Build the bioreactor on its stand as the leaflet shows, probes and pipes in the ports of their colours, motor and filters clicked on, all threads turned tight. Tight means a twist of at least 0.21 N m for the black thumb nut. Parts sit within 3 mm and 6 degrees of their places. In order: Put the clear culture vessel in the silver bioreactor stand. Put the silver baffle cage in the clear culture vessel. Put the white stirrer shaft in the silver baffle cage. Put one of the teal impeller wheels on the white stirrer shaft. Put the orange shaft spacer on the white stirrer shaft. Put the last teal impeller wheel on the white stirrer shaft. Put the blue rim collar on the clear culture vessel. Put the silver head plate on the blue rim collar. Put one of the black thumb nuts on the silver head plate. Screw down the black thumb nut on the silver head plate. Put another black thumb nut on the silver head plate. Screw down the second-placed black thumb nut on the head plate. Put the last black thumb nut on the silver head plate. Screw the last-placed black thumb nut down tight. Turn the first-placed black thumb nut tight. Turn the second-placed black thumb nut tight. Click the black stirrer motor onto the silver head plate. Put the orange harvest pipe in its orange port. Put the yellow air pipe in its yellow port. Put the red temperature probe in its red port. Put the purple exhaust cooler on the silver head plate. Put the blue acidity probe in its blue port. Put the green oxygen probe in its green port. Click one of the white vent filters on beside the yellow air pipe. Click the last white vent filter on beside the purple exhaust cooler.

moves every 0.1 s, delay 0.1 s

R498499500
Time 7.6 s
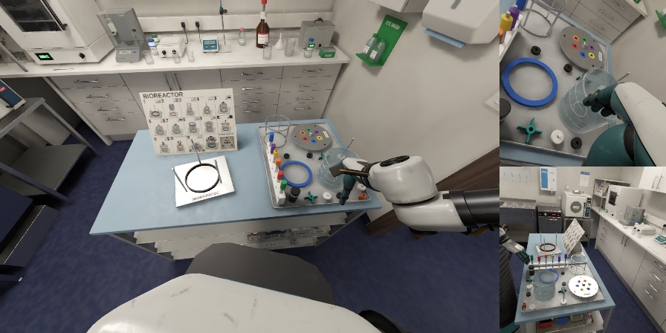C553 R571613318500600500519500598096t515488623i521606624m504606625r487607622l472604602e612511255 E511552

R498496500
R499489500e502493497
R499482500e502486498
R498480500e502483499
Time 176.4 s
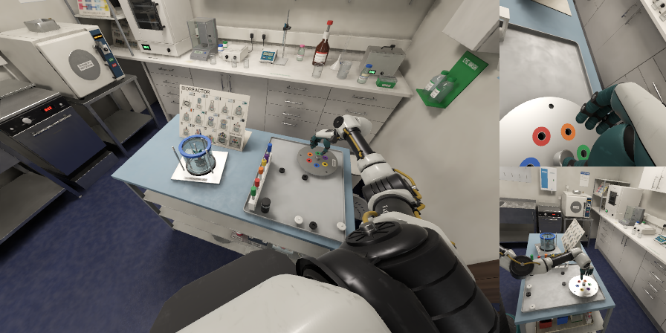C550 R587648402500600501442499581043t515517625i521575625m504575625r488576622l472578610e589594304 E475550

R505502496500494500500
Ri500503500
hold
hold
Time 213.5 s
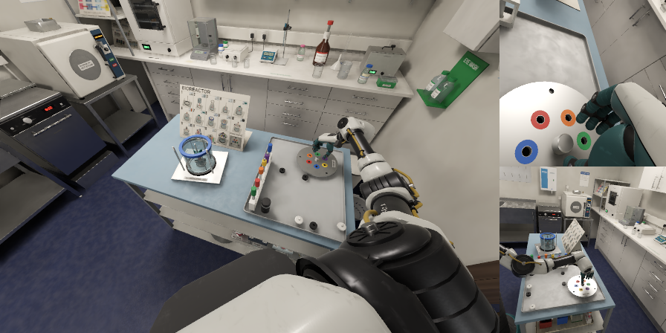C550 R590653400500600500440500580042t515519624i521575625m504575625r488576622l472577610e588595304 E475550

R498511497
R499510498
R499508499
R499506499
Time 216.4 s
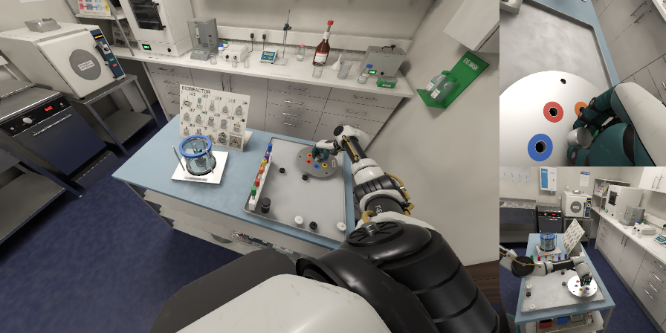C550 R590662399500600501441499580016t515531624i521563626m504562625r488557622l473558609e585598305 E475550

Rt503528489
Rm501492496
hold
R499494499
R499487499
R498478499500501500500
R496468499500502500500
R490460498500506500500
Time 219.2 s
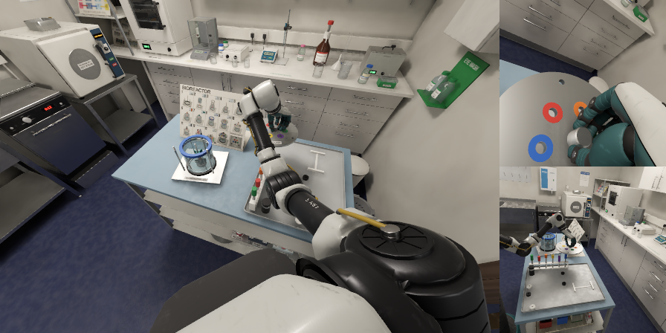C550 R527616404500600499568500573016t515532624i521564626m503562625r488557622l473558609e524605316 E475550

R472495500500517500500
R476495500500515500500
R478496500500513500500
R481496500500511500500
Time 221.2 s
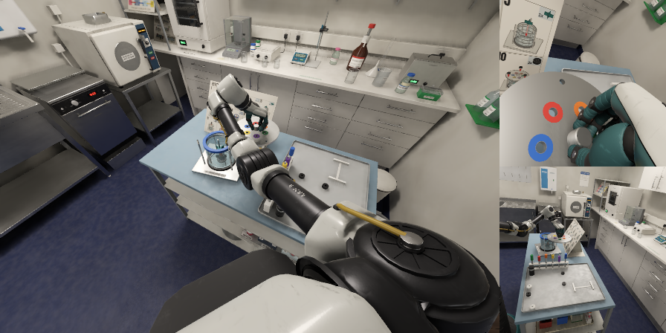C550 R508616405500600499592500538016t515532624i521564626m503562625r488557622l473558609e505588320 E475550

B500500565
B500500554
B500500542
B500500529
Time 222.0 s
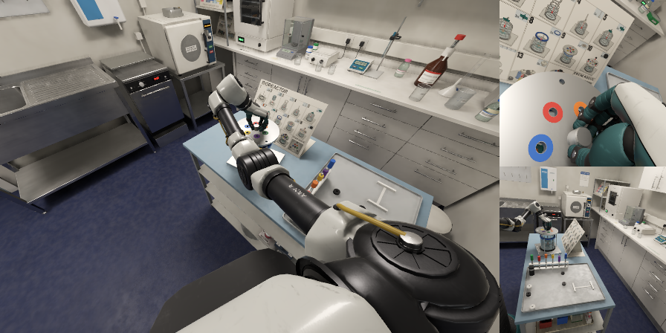C550 R508616405500600499592500538016t515532624i521564626m503562625r488557622l473558609e506588320 E475550

R494495487500501499500t503527489i499481493m502491496
R491496482
R490496480501501498500
R491496480501501498500
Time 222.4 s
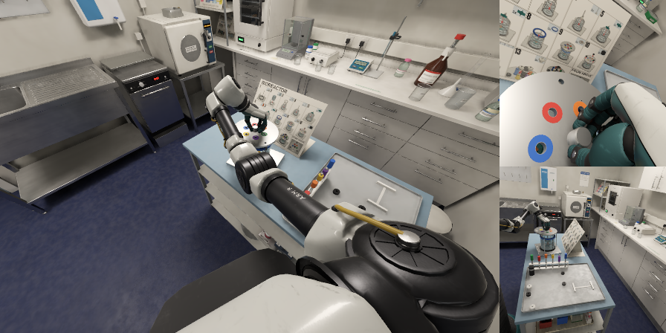C550 R506616401501600499593499538016t515532624i522563626m504562625r488557622l473558609e504591318 E475550

R492495482
R494495486500501499500
R496496490
R497496494
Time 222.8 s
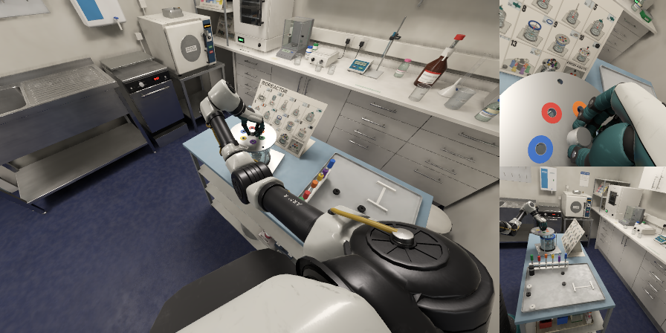C550 R503616395503600500593497536016t515532624i522563626m504562625r488557622l473558609e502595314 E475550

hold
hold
hold
R503496502500501500500
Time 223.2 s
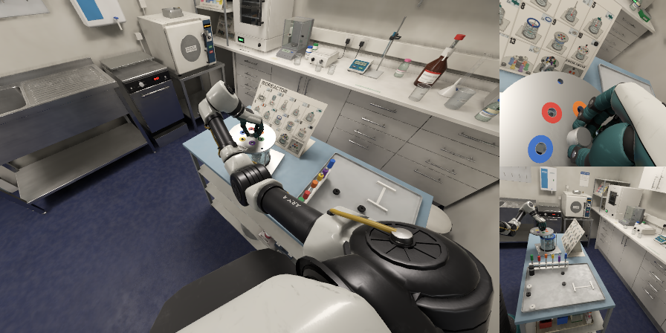C550 R503616394503600500593497536016t515532624i522563626m504562625r488557622l473558609e502596313 E475550

R506497507
R509497512501501500500
R509497515501501500500
R509497514
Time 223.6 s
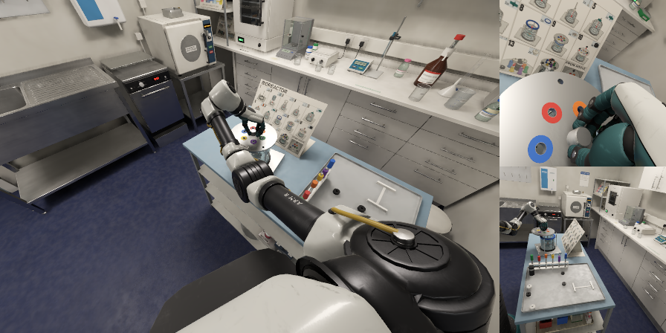C550 R505616397503600500594497535016t515532624i522563626m504562625r488557622l473558609e503594315 E475550

R508497513501501500500
R507499510501501500500
R506499508
R504501504500501500500
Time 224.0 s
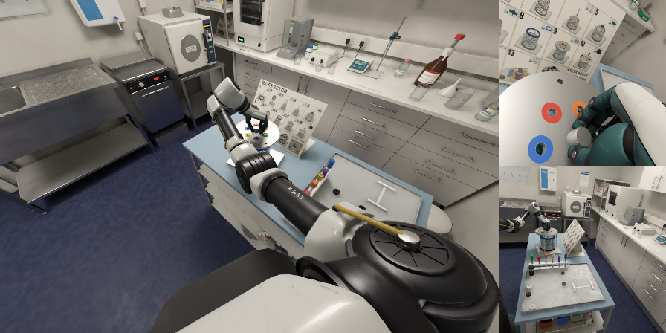C550 R508617403503600500594497534016t515532624i522563626m504562625r488557622l473558609e505590319 E475550

R501500501
R500499499t504527490
hold
hold
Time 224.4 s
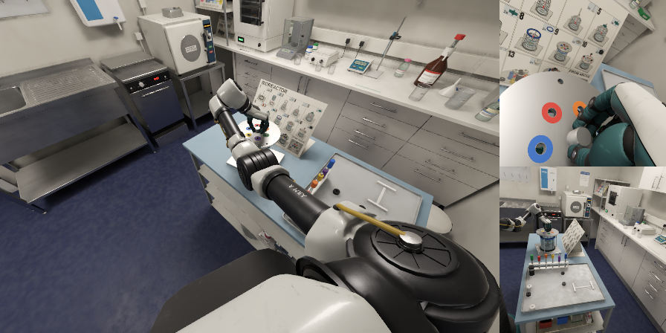C550 R509619405503600500594497533016t515532624i522563626m504562625r488557622l473558609e506588320 E475550

hold
hold
hold
R499495498
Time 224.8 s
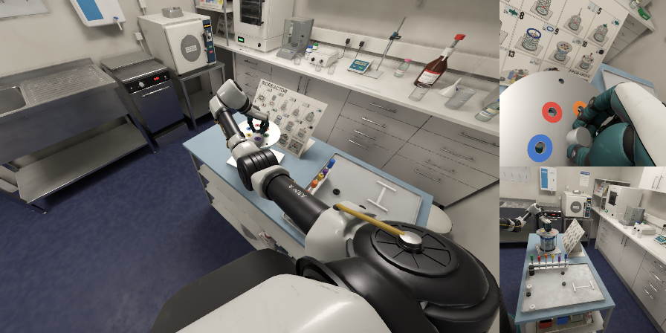C550 R509619405503600500594497533016t516532624i522564626m504562625r488557622l473558609e506588320 E475550

hold
hold
R499495498500499501500
R499494498500498501500
R500494498501498501500
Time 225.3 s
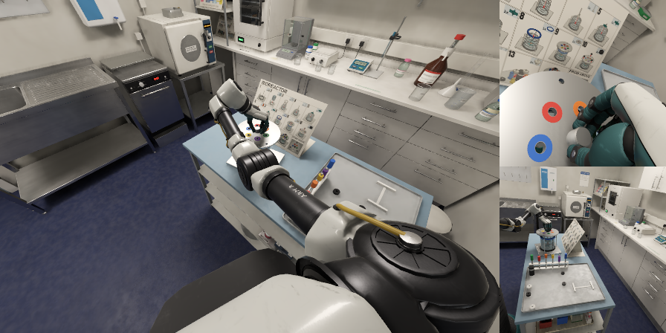C550 R509619405503600500594498533016t516532625i522564626m504562625r488557622l473558609e506588320 E475550

R500495498501498501500
hold
hold
hold
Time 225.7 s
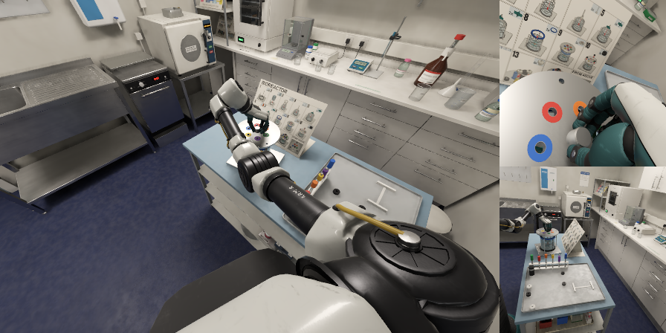C550 R509619405501600501593499536016t516532625i522564626m504562625r488557622l473558609e506590319 E475550

R500497498
R500498498499500499500
R500500498
R500500498
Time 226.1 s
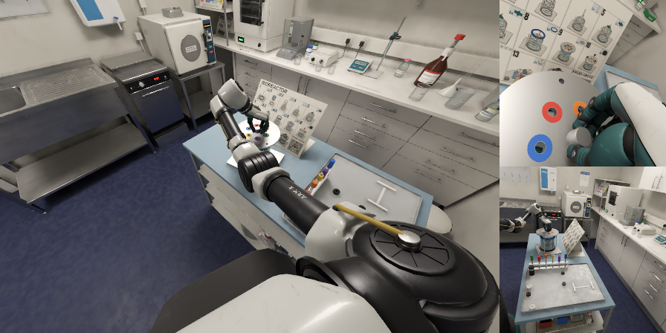C550 R509619405502600500593498536016t516532625i522564626m504562625r488557622l473558609e506590320 E475550

R500501498
R500501498
R500502498
R499502498
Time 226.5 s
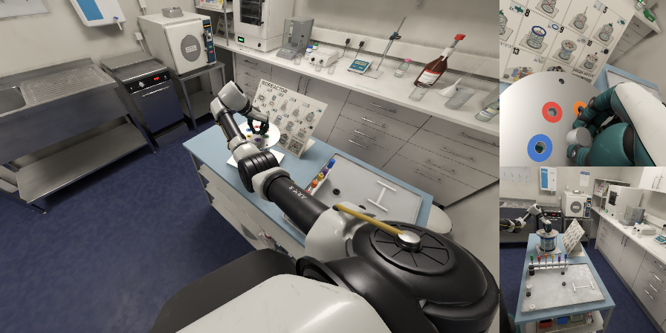C550 R509621405502600500593498536016t516532625i522564626m504562625r488557622l473558609e507590319 E475550

R499501498
R499500498
R500501498
R500501498
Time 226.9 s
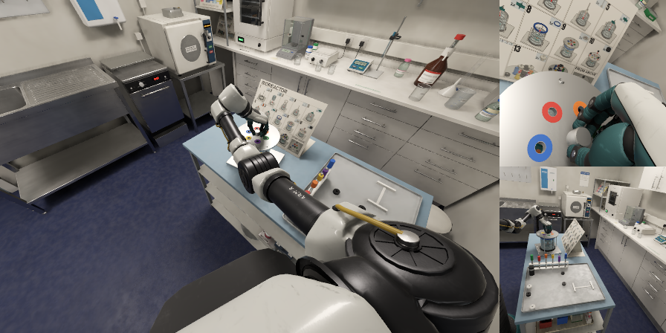C550 R509624405502600500593498536016t516532625i522564626m504562625r488557622l473558609e507591319 E475550

R500501498
R500500498
R499501498
R499501498
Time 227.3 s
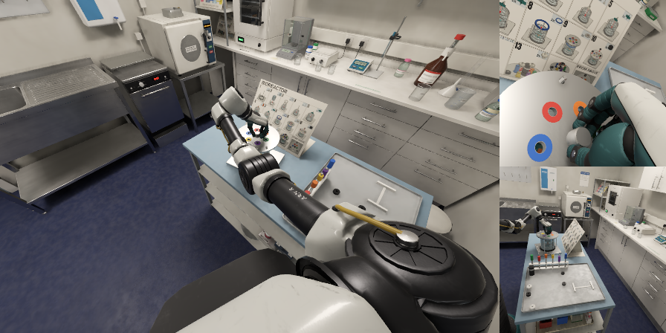C550 R509626405502600500593498536016t516532625i522564626m504562625r488557622l473558609e507591319 E475550

R499502498
R500500498
R500496498
hold
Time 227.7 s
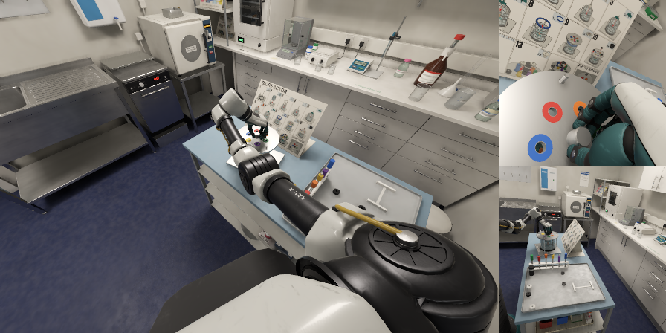C550 R509627405502600500593498536016t516532624i522564626m504562625r488557622l473558609e507591319 E475550

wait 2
R499496498
hold
R499498498t503522492i499484494m500493497
Rt501508498i499494498m500497499
Rt500499500i500501500m500501500r500501500l500501500
Rt500497500i500503500m500503500r500503500l500503500
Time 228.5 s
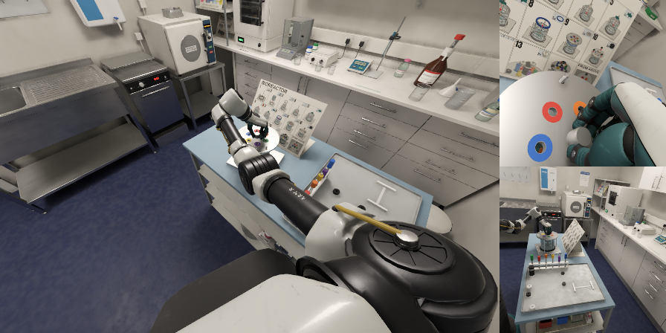C550 R509627405502600500593498536016t516532625i522564626m504562625r488557622l473558609e507591319 E475550

Rt500495500i500504500m500505500r500506500l500505500
Rt500490499i499509499m500510499r500510500l500510501
Rt500492500i499506500m500507500r500509500l500510501
Rt499496500i499502500m500503500r500509500l500510500
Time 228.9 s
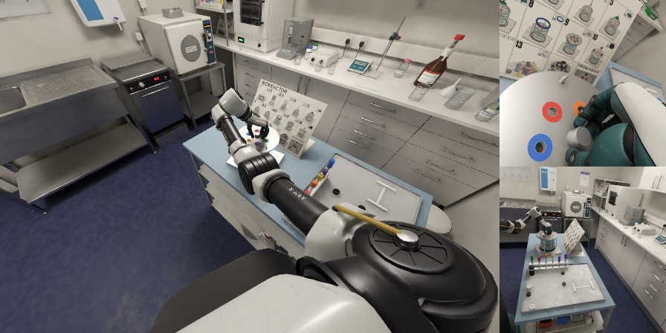C550 R509627405502600500593498536028t516526625i522570626m504568625r488563622l473564609e507591319 E475550

Ri500499500
hold
Rt500501500
hold
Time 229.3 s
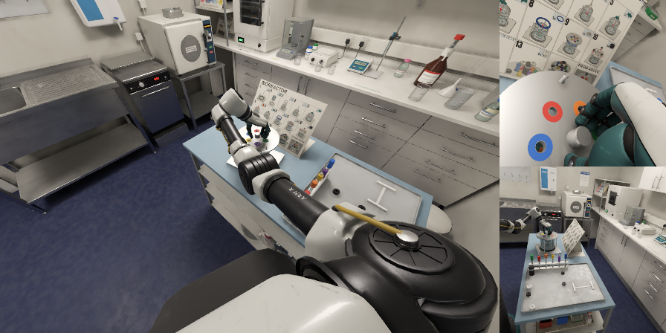C550 R509627405502600500593498536035t515522625i521572625m504571625r488572622l473574609e507591319 E475550

hold
R500487498
R502476497500499500500
R513471492501495501500
R526476485500491501500
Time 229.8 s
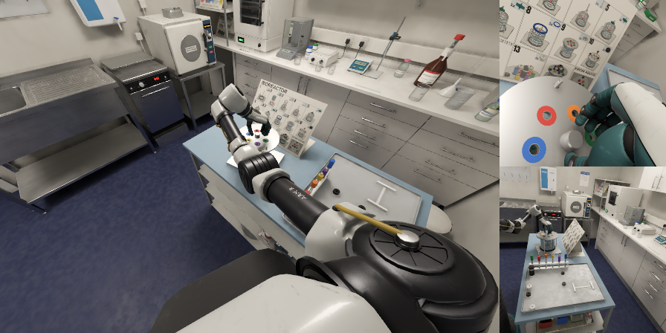C550 R510621405502600500593498537034t515522624i521572625m504571625r488572622l473574609e507591319 E475550

R538490479500487500500
R543501476500484500500
R546510474500483500500
R547510474500483500500
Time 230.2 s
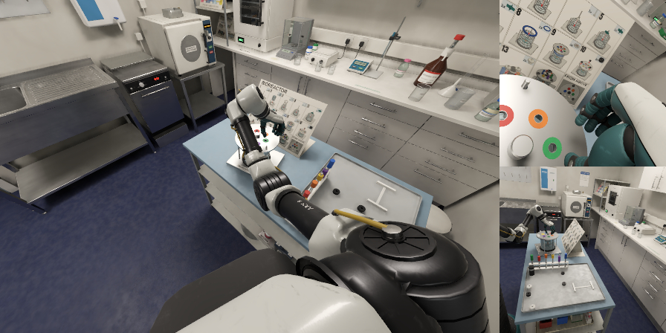C550 R525619397501600501584499554034t515522624i521572625m504571625r488572622l473574609e517605314 E475550

R544510475500484500500
R540508477500485500500
R534507481500488500500
R529506484500490500500
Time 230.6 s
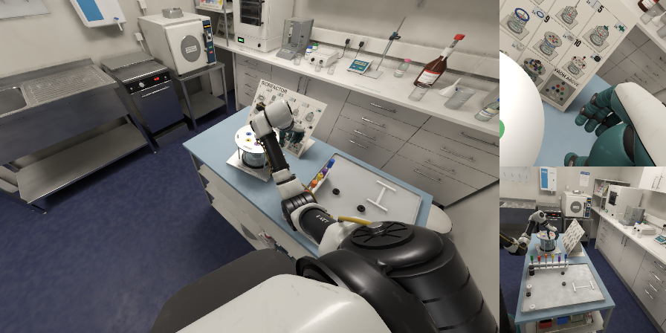C550 R543624388501600501570499571034t515522624i521572625m504571625r488572622l473574609e538618305 E475550

R522504487500492500500
R517502489500493500500
R510501493
R504500496500498500500
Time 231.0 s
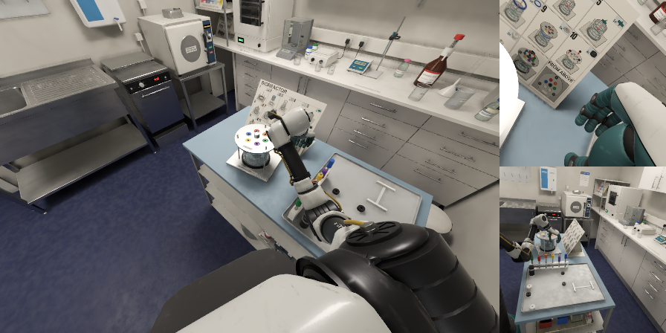C550 R551626383501600501562499579034t515522624i521572625m504571625r488572622l473574609e555620298 E475550

hold
hold
hold
hold
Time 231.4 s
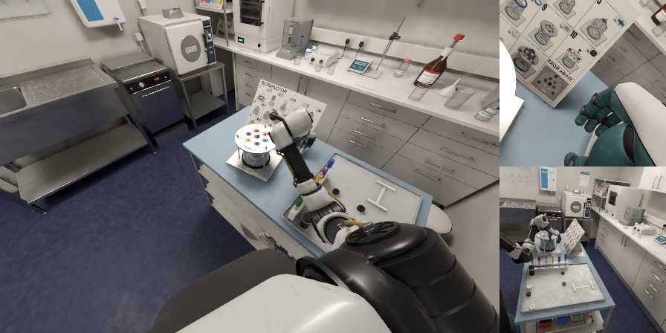C550 R552626383500600501561499579034t515522624i521572625m504571625r488572622l473574609e558620297 E475550

hold
R500499500
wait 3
Rt500499500i500502500m500499499
Rt500491502i499511502m500488492r500494497l500498500
Rt500479501i497522501m501478477r500480484l503483495
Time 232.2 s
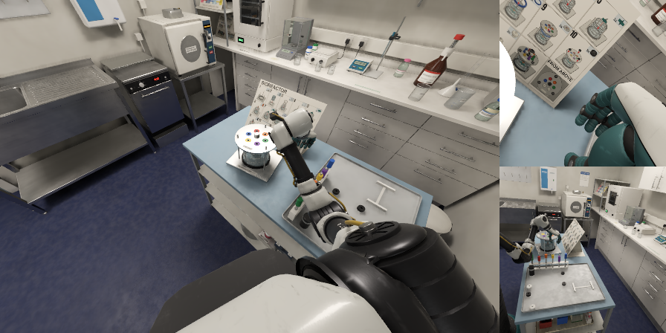C550 R552627383500600501561499579034t515522624i521572625m504571625r488572622l473574609e558620297 E475550

Rt500471499i495528498m502475460r502470465l506470480
Rt500475497i495522496m501486462r502476454l506469459
Ri498512497m501495479r502490464l501484459
Ri499504499m501498492l502497474
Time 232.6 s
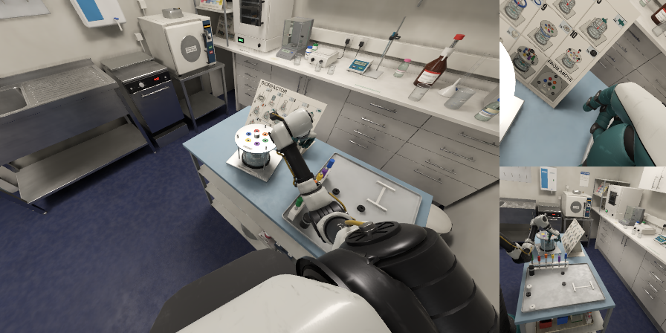C550 R552626383500600501561499579064t515493625i516602625m506544585r490541586l477542586e558620297 E475550

Rm500500495r500501493
Rl501500497
Rm500501498 B500500494
B500500479
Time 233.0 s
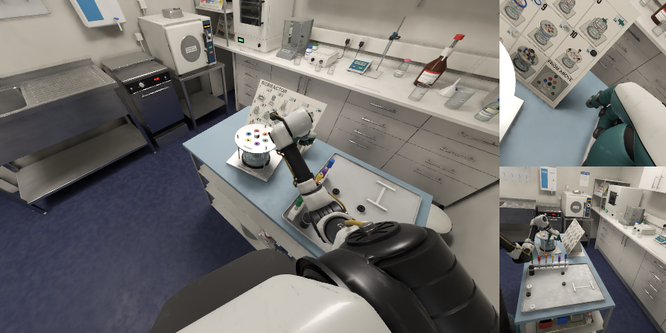C550 R552627383500600501561499579072t515488623i515606624m506543575r490540566l479539560e558620297 E475550

R500498499 B500500462
B500500449
B500500444
B500500450
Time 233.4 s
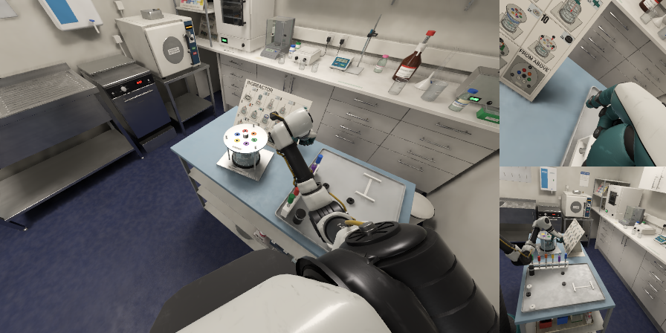C550 R552627383501600501561499579072t515488623i515606624m506544574r490540566l479539560e559620297 E475550

B500500465
B500500482
hold
hold
